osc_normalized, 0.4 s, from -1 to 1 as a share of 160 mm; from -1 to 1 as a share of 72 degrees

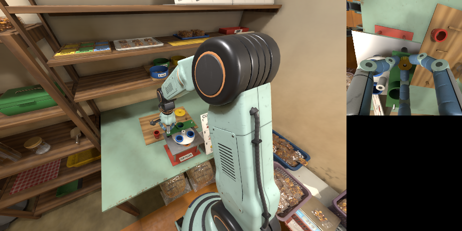R 458 23 1030, 1 1 -100, 95 -32 1, 19, tips 0 -17 146, 18 8 146, -14 9 145. Base. Head -24 44. Camera 43 175 1576, 65 -30 -70, -41 -91 0

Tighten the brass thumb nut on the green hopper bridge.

[0.000, 0.005, 0.000, 0.008, 0.008, -0.658, 0.94, 0.000, 0.000, 0.000, -0.008, 0.016, 0.005, -0.014, -0.015, 0.003, 0.000, 0.000, 0.000, 0.000, 0.000]
